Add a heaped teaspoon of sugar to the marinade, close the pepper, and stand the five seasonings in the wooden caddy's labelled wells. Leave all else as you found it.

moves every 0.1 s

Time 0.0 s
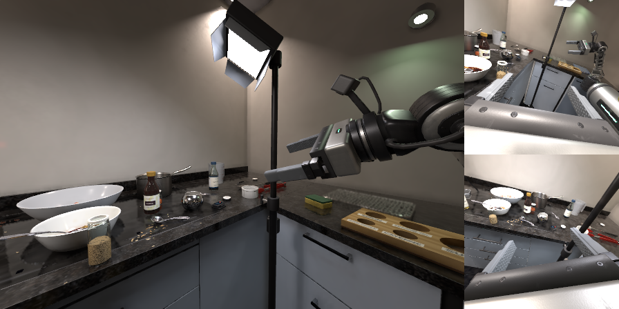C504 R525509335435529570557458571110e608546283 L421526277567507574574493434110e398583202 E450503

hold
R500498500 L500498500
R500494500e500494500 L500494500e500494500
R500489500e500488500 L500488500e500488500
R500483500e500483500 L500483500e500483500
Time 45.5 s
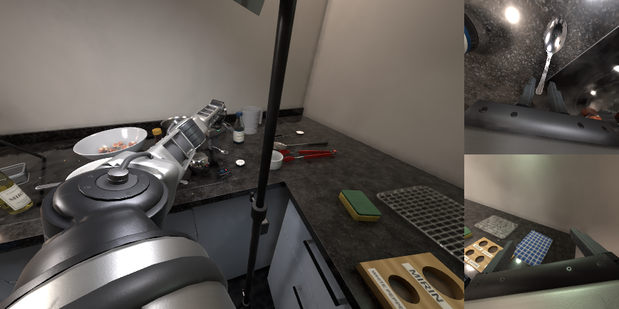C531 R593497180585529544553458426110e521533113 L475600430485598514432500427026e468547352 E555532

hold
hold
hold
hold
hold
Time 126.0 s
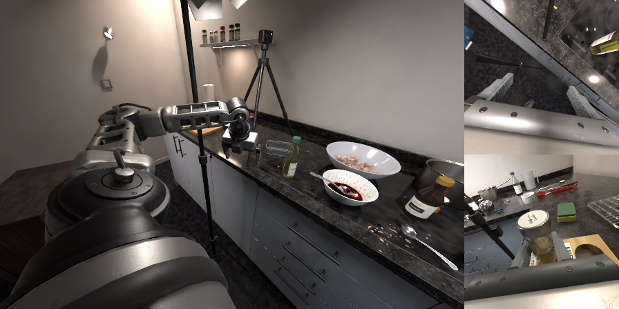C532 R636599152575531558561500421038e522576122 L509583374511595529593500464109e434536339 E555532

R500505500
R499505500
R500505500
R500506500
R500506500
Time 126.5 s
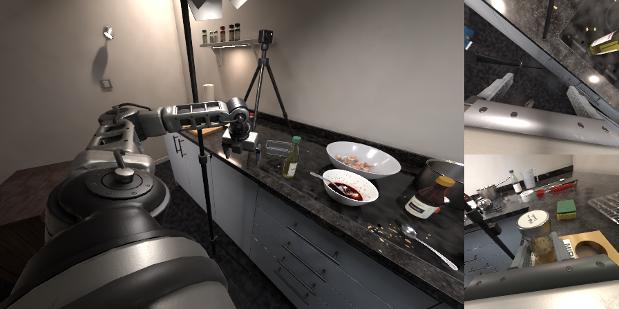C532 R636602152575531558561500421038e523577123 L509583374511595529593500464109e434536339 E555532

R500505500
R500505500
R500505500
R500504500
hold
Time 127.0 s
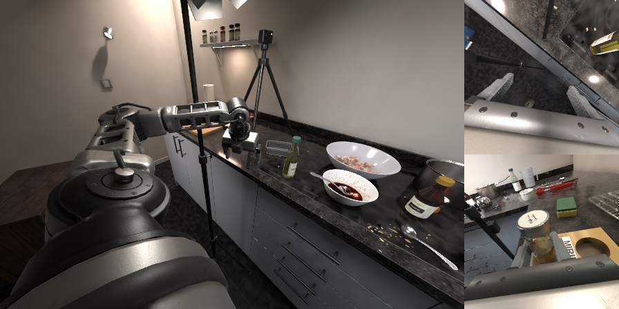C532 R636604152575531558561500421038e523579124 L509583374511595529593500464109e434536339 E555532

hold
hold
hold
hold
hold
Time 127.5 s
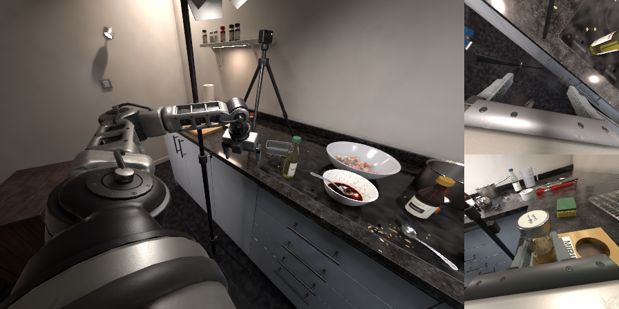C532 R636604152575531558561500421038e523579125 L509584374511595529593500464109e434536339 E555532

hold
hold
hold
hold
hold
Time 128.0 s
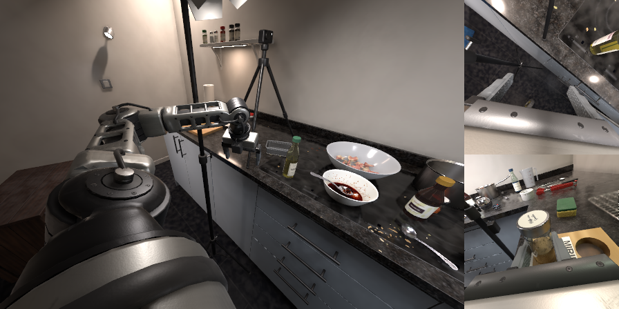C532 R636604152575531558561500421038e523579125 L509583374511595529593500464109e434536339 E555532

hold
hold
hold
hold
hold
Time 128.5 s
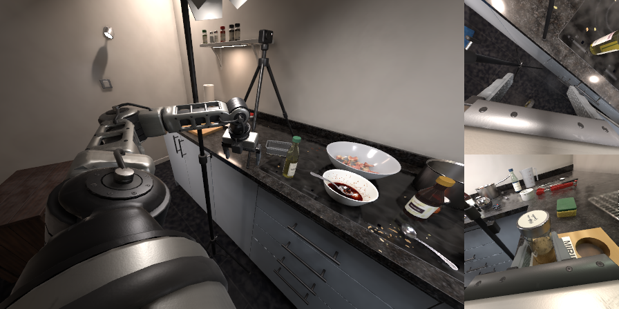C532 R636604152575531558561500421038e523579125 L509583374511595529593500464109e434536339 E555532

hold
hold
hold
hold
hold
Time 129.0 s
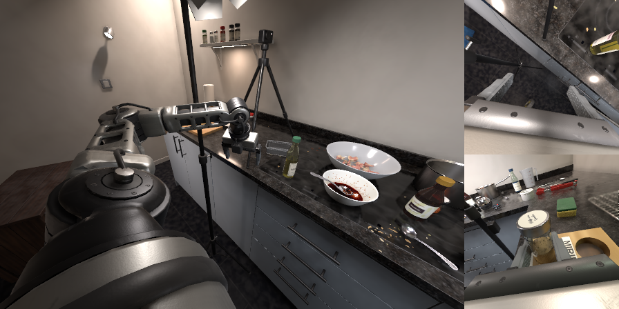C532 R636604152575531558561500421038e523579125 L509583374511595529593500464109e434536339 E555532

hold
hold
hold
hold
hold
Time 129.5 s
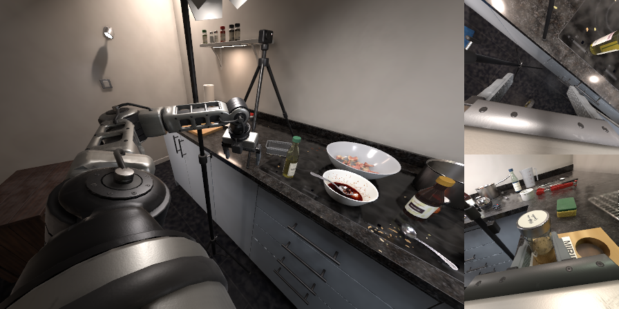C532 R636604152575531558561500421038e523579125 L509583374511595529593500464109e434536339 E555532

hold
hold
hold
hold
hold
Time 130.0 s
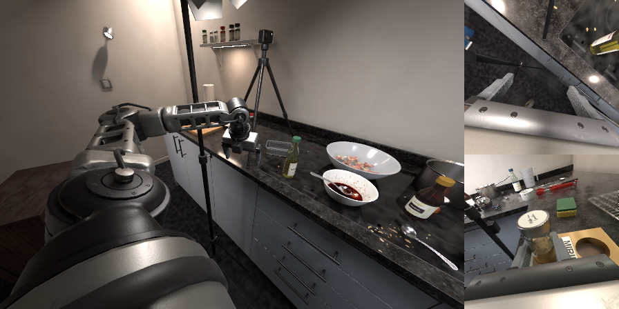C532 R636604152575531558561500421038e523579125 L509583374511595529593500464109e434536339 E555532

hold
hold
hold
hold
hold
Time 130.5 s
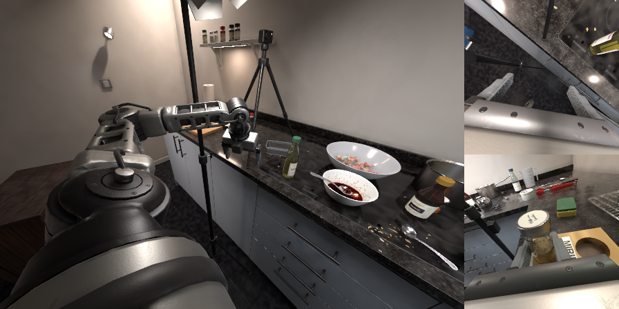C532 R636604152575531558561500421038e523579125 L509583374511595529593500464109e434536339 E555532

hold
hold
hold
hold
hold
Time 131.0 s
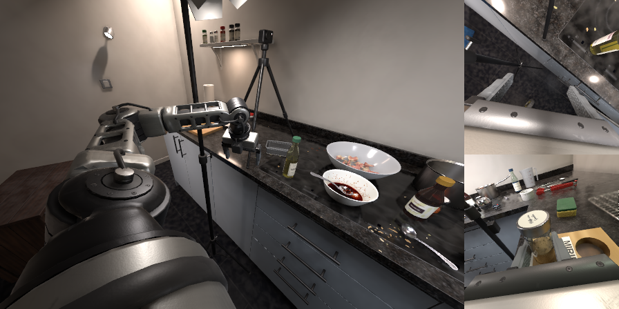C532 R636604152575531558561500421038e523579125 L509583374511595529593500464109e434536339 E555532

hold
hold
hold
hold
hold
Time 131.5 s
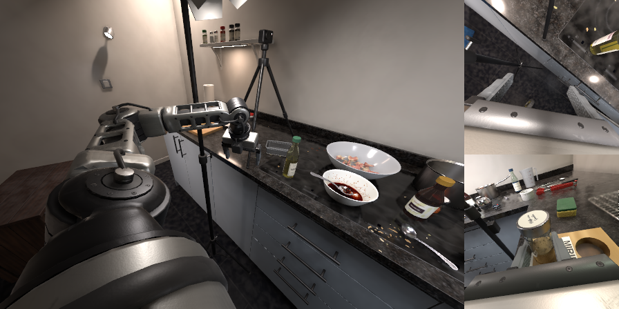C532 R636604152575531558561500421038e523579125 L509583374511595529593500464109e434536339 E555532

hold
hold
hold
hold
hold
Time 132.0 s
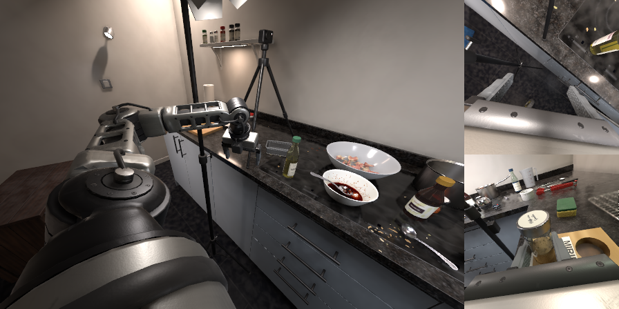C532 R636604152575531558561500421038e523579125 L509583374511595529593500464109e434536339 E555532

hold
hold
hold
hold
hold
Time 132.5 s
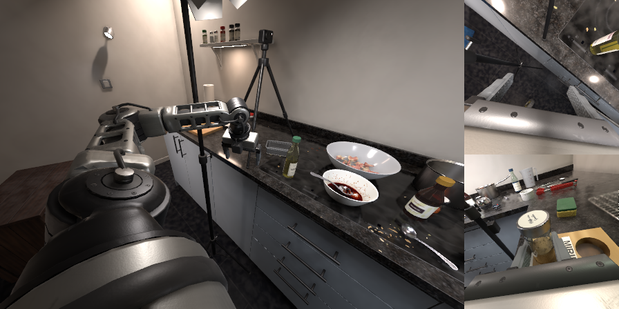C532 R636604152575531558561500421038e523579125 L509583374511595529593500464109e434536339 E555532

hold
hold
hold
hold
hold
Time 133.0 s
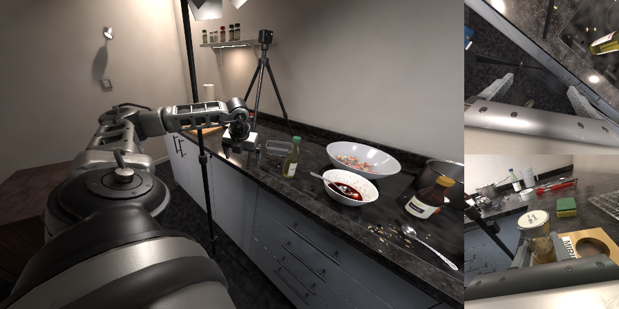C532 R636604152575531558561500421038e523579125 L509583374511595529593500464109e434536339 E555532

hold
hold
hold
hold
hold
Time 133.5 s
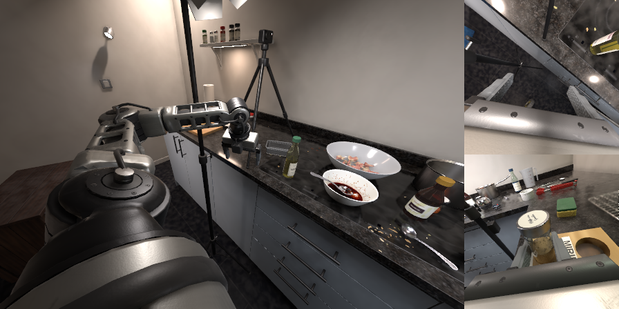C532 R636604152575531558561500421038e523579125 L509583374511595529593500464109e434536339 E555532

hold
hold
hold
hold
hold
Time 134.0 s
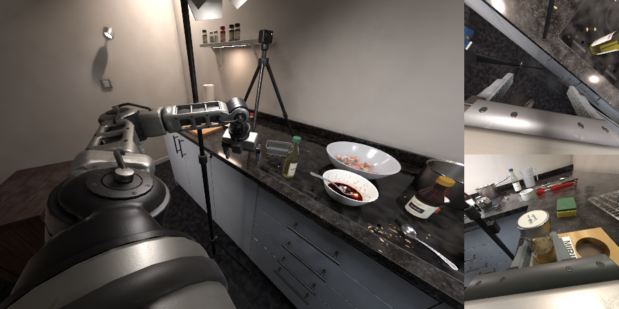C532 R636604152575531558561500421038e523579125 L509583374511595529593500464109e434536339 E555532

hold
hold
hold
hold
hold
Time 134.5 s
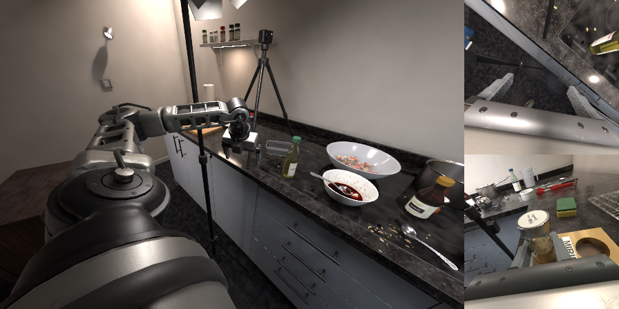C532 R636604152575531558561500421038e523579125 L509583374511595529593500464109e434536339 E555532

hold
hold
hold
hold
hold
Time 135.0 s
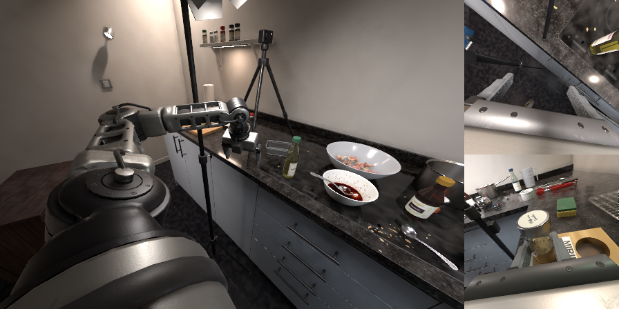C532 R636604152575531558561500421038e523579125 L509583374511595529593500464109e434536339 E555532

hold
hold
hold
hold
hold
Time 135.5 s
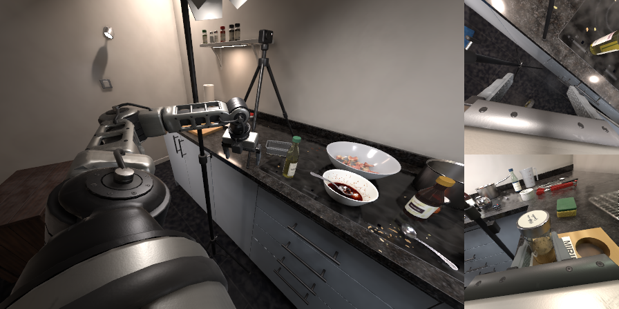C532 R636604152575531558561500421038e523579125 L509583374511595529593500464109e434536339 E555532

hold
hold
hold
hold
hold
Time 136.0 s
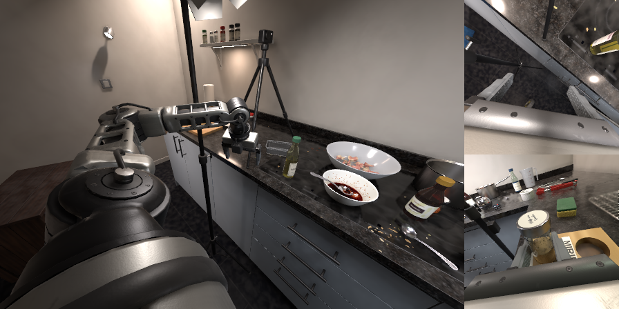C532 R636604152575531558561500421038e523579125 L509583374511595529593500464109e434536339 E555532

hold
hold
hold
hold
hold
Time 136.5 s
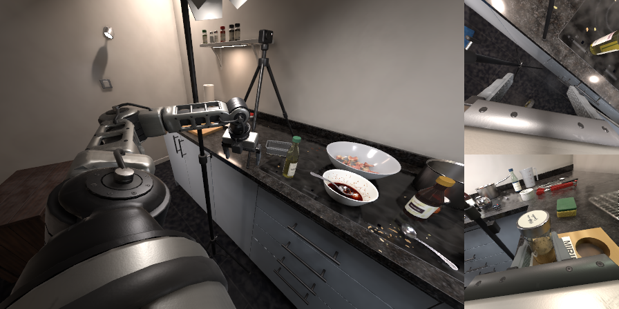C532 R636604152575531558561500421038e523579125 L509583374511595529593500464109e434536339 E555532

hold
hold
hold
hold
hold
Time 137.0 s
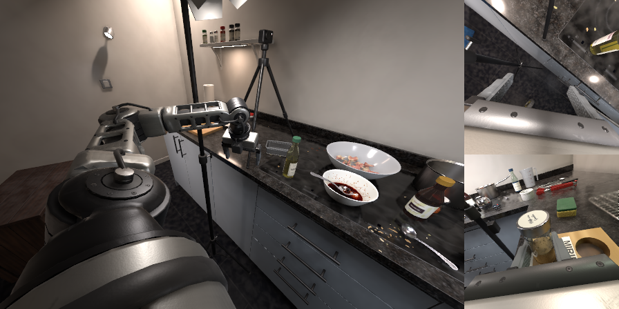C532 R636604152575531558561500421038e523579125 L509583374511595529593500464109e434536339 E555532

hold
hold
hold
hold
R500501500500499501524
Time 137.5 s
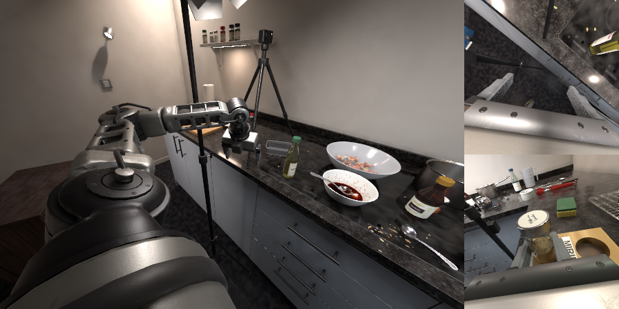C532 R636604152575531558561500421039e523579125 L509583374511595529593500464109e434536339 E555532

hold
R500500500500500500500
hold
hold
R497498497
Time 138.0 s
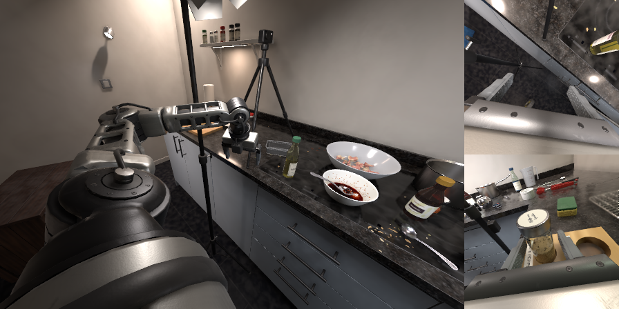C532 R636604152575531559562500421062e523579124 L509583374511595529593500464109e434536339 E555532

R492496493
R485493488
R479490485
R478485483
R479480484e481495503
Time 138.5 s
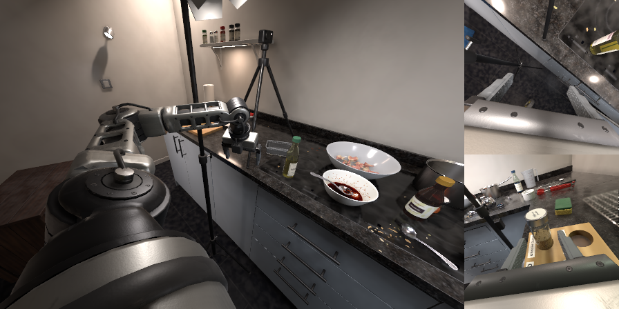C532 R626599145575531558561500421062e515576124 L509583374511595529593500464109e434536339 E555532

R483474487e486501506
R488470491e492506508
R492474494e497507507
R495481496e499504503
R498489498
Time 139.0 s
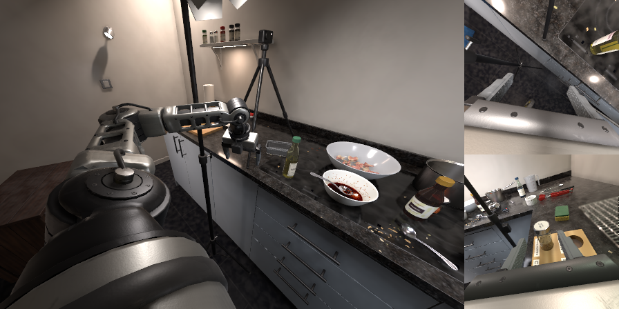C532 R621586141575531558561500421062e511578127 L509584374511595529593500464109e434536339 E555532

hold
hold
hold
hold
hold
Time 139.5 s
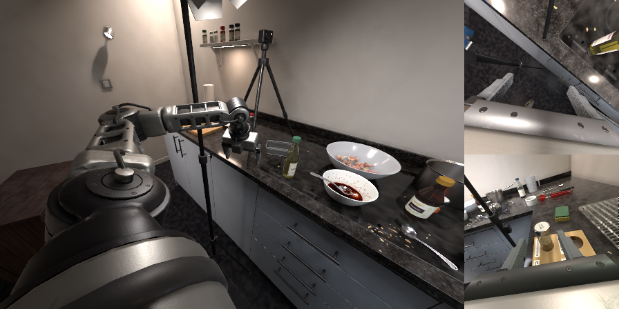C532 R621585141575531559562500421062e511578127 L509583374511595529593500464109e434536339 E555532

hold
hold
hold
hold
hold
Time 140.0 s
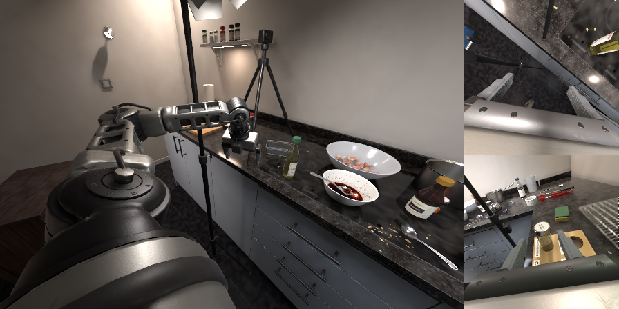C532 R621585141575531559562500421062e511578127 L509583374511595529593500464109e434536339 E555532

hold
hold
B499500498
B494500488
B485500470
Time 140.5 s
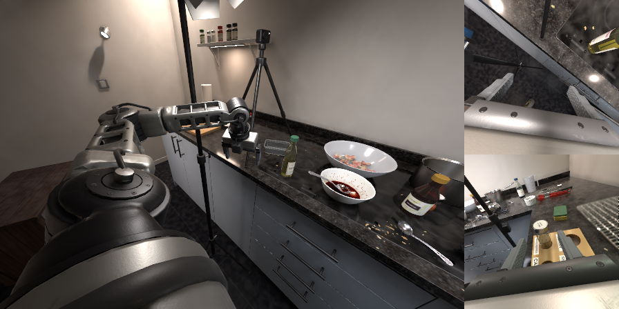C532 R619585139575531558561500421062e510577127 L510584373511595528593500463109e433535339 E555532

R499500498 L500499499 B477501455
B473501448
L500500500 B476501453
B483501467
B493501486
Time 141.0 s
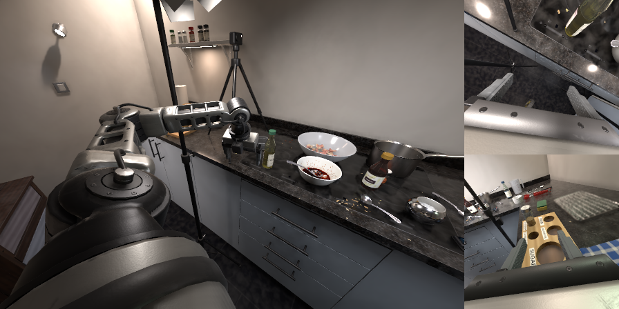C531 R619584139576531557560500420062e510576128 L513582375512595529593500462109e436534342 E555532

R501500503 L499501501 B501500493
B504500487
B504500474
R499500498 L501499499 B505500463
L501500500 B506499454
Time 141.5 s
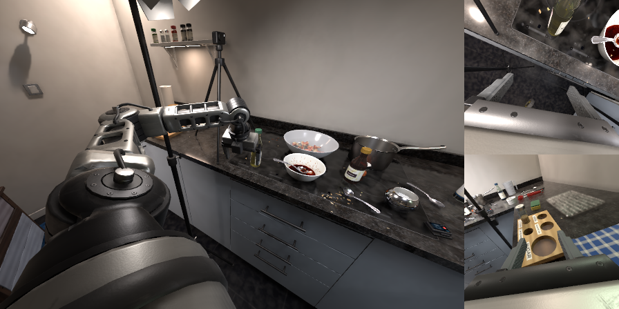C532 R623584144576531557560500420062e514577133 L516582379512595529593500462109e437535345 E555532

L502500501 B507499446
L501500500 B507500438
R500500499 B508500431
L500500500 B509499426
L501500500500501500500 B510499423
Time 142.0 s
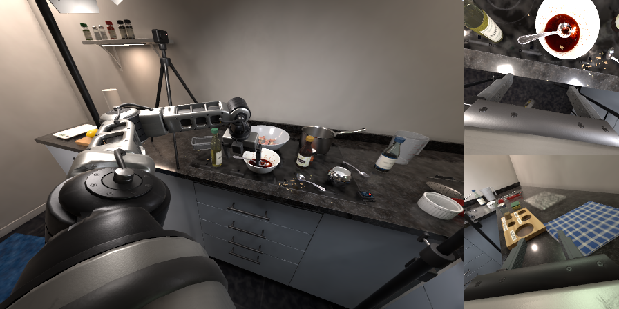C532 R616586134577531556558500419062e508578125 L514584372512595528592500461109e434536338 E555532

R500501500 B510499421
R499500500 L500500500 B510499420
B510499420
B509500422
B509500425
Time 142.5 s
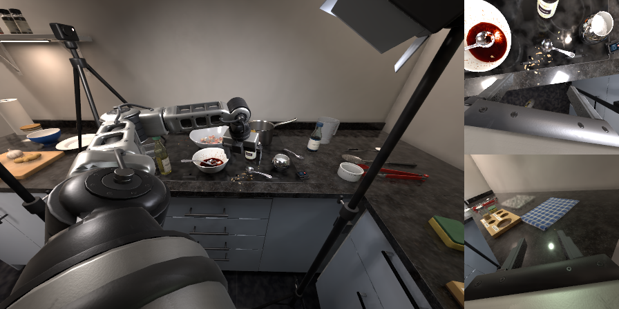C532 R616587137577531556559500419062e508579128 L514585374512595528592500460109e434537341 E555532

B509499430
B508499436
B507500444
R500500500 B506500452
B505500461
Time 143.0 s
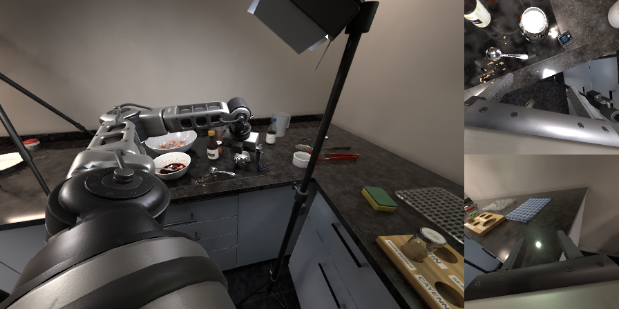C532 R620586137576531557560500420062e510578127 L515584373512595528592500461109e436537340 E555532

R501500501 L499500500 B504500470
B502500480
B501500491
R501500501 L498500500500499500500
R501500501 L499500500
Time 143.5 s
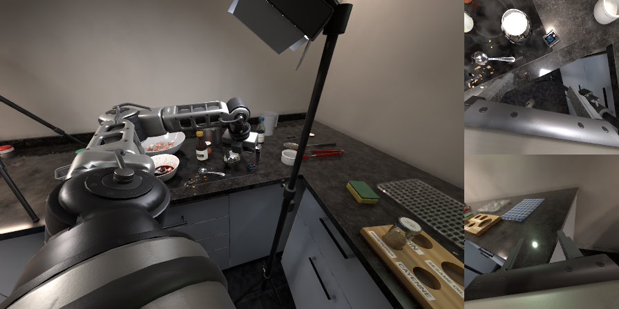C532 R619587141575531558561500421062e508579128 L509585375511595529593500464109e433537341 E555532

hold
hold
R500500500
hold
hold
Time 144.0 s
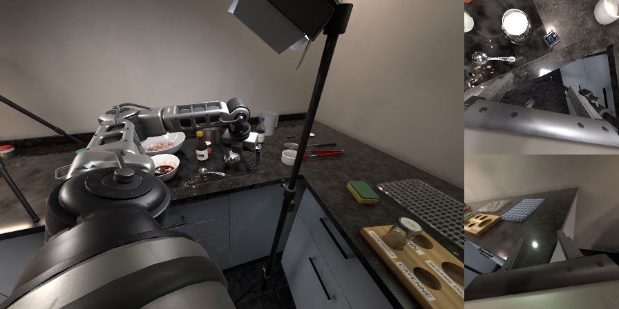C532 R619586141575531558561500421062e508579128 L509585375511595529593500464109e433537340 E555532

hold
hold
hold
hold
hold
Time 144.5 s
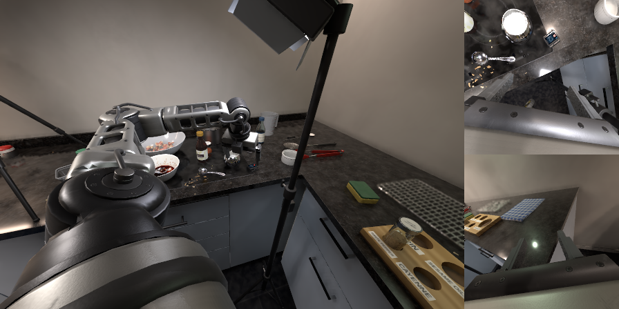C532 R619586141575531558561500421062e508579128 L509585375511595529593500464109e433537340 E555532

hold
hold
hold
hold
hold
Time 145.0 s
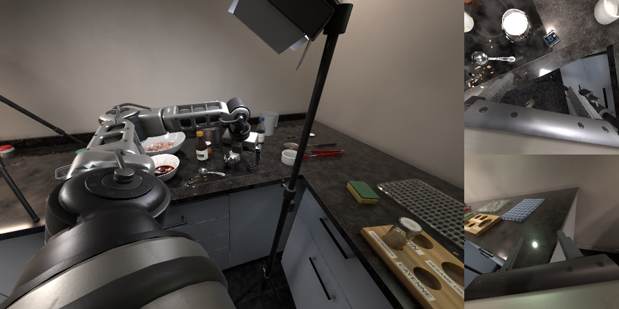C532 R619586141575531558561500421062e508579128 L509584375511595529593500464109e433537340 E555532

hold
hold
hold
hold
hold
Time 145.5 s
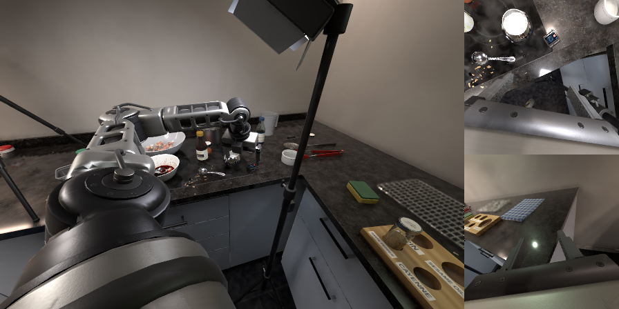C532 R619586141575531558561500421062e508579128 L509585375511595529593500464109e433537340 E555532

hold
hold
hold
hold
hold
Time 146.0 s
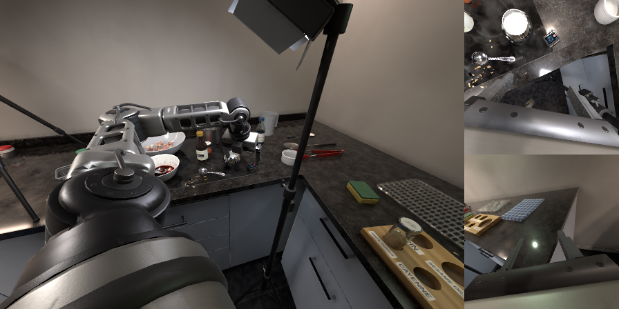C532 R619586141575531558561500421062e508579128 L509585375511595529593500464109e433537340 E555532

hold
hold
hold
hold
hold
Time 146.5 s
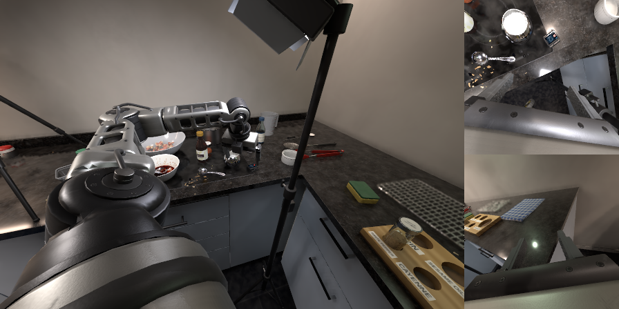C532 R619586141575531558561500421062e508579128 L509584375511595529593500464109e433537340 E555532

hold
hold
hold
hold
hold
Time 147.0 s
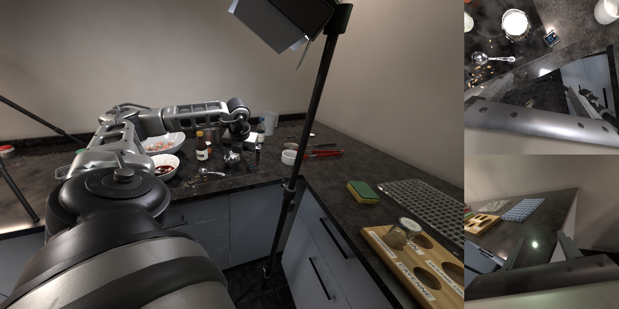C532 R619586141575531558561500421062e508579128 L509584375511595529593500464109e433537340 E555532

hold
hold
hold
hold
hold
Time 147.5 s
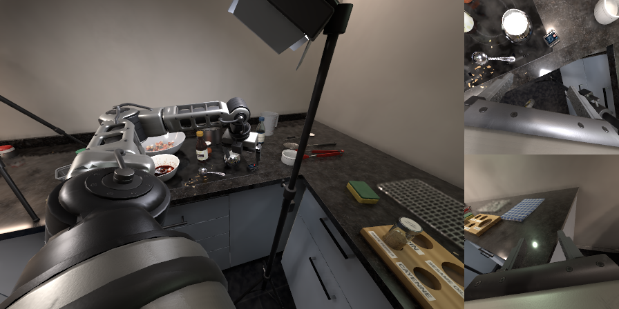C532 R619586141575531558561500421062e508579128 L509585375511595529593500464109e433537340 E555532

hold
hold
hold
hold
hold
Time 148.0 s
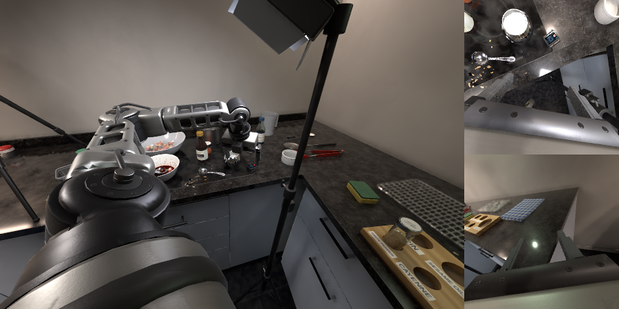C532 R619586141575531558561500421062e508579128 L509585375511595529593500464109e433537340 E555532

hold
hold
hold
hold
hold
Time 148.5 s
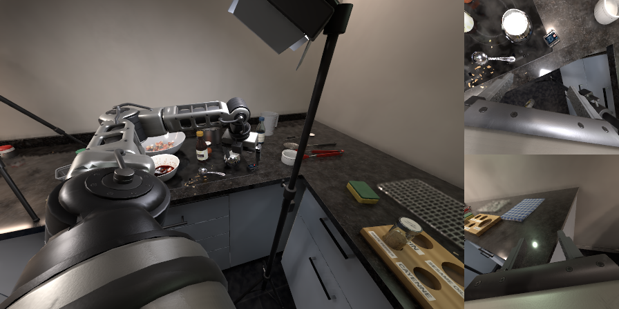C532 R619586141575531558561500421062e508579128 L509585375511595529593500464109e433537340 E555532

L497502507500499500500
L494504515500498500500
L491507525501496500500
L488510534501495500500
L485512542501494499500
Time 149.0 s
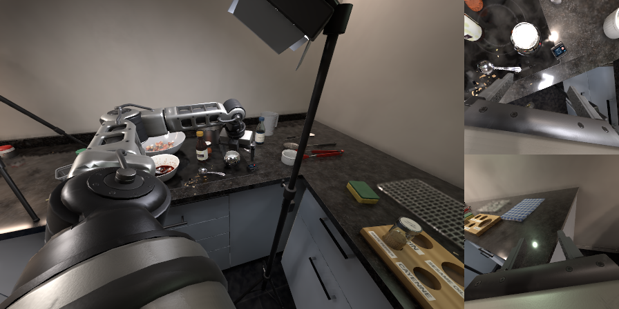C532 R619586141575531558561500421062e508579128 L504588387509595530595500470109e433537341 E555532

L483513546502494499500
L484512544502494500500
L486511538502495500500
L490507528501496500500
L493504518501497500500
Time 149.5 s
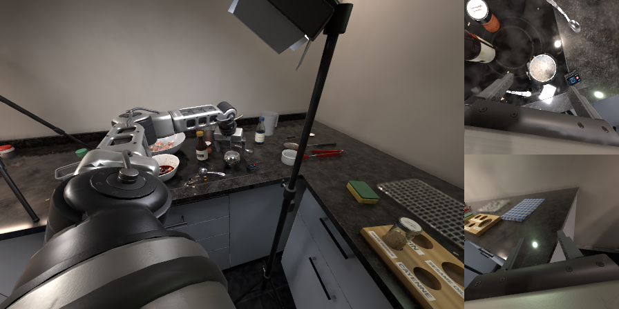C532 R619586141575531558561500421062e508579128 L497594407507594532598500479109e437540342 E555532

L498502509
L500501503
hold
hold
hold
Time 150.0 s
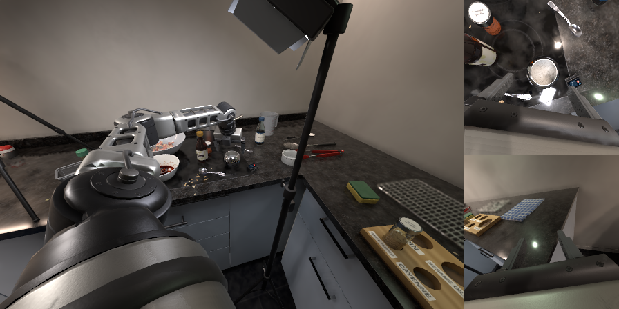C532 R619586141575531558561500421062e508579128 L497594408507594533598500479109e438540343 E555532

hold
hold
hold
hold
hold
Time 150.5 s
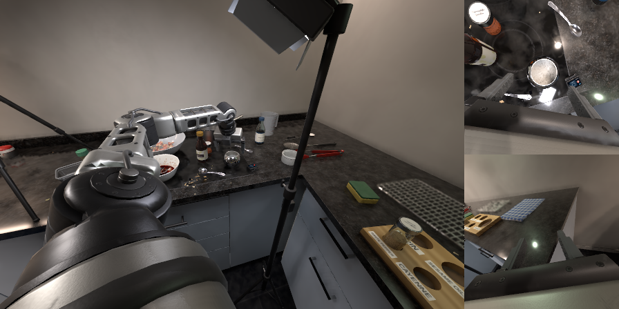C532 R619586141575531558561500421062e508579128 L497594408507594533598500479109e438540343 E555532

hold
hold
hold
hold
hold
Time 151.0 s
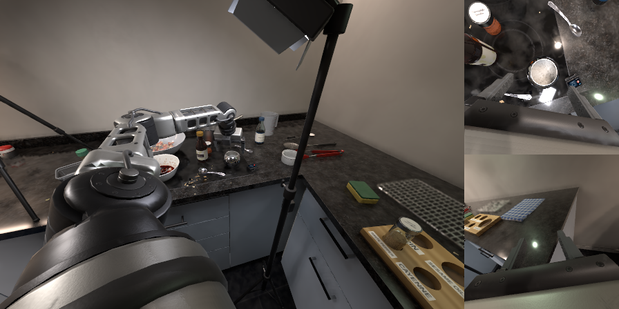C532 R619586141575531558561500421062e508579128 L497594408507594533598500479109e438540343 E555532

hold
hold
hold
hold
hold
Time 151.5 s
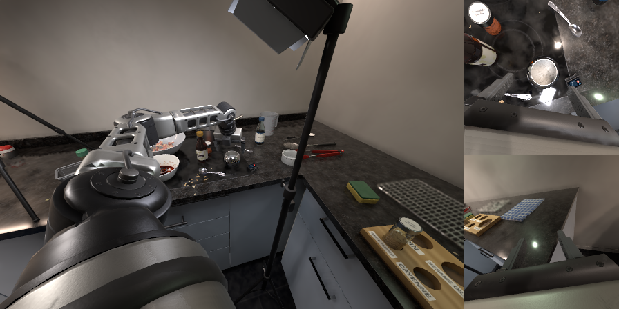C532 R619586141575531558561500421062e508579128 L497594408507594533598500479109e438540343 E555532

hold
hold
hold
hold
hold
